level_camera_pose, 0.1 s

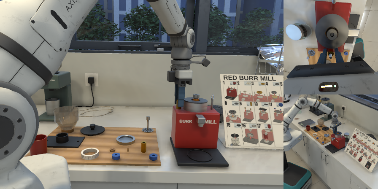R 139 182 728, 0 100 1, 13 1 -99, 26. Base. Camera 1158, 0 21 98, 100 -2 0
R535546432500600501513501401026 B500500500

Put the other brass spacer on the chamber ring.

R535538432500600501513501401029
